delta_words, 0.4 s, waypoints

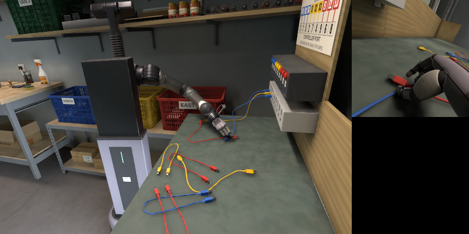R 244 504 904, 58 78 -25, -6 -27 -96, 14, tips 15 21 104, 13 59 105, 6 36 62, -8 34 55. Base. Camera 521, -3 39 92, 100 7 0

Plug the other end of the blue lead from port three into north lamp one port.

R left 3 up 16 away 7 cw 1 tipleft 3 open 6t494495501i500501500m500500500r499499499 B500500500
